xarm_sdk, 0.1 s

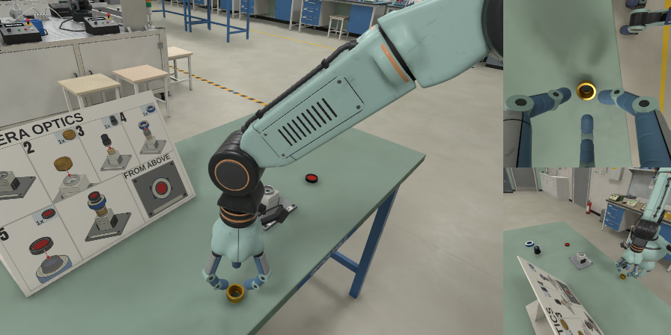R 355 316 61, 0 0 -100, -91 41 0, 39, tips 0 -33 145, 22 13 144, -22 13 144. Base. Camera 9 485 551, 74 -40 -54, -45 -89 5
arm.set_servo_cartesian([354.6, 316.1, 61.3, -179.9, 0.0, -114.4])
arm.set_gripper_position(236)
arm.move_thumb(0.0, -32.7, 144.8)
arm.move_index(21.8, 12.6, 143.8)
arm.move_middle(-21.8, 12.6, 143.8)
base.move(0.0, 0.0, 0.0)

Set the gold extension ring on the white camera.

arm.set_servo_cartesian([356.5, 317.4, 58.3, -179.7, 0.3, -112.9])
arm.set_gripper_position(340)
arm.move_thumb(0.0, -36.6, 146.9)
arm.move_index(31.9, 18.7, 146.7)
arm.move_middle(-31.9, 18.7, 146.7)
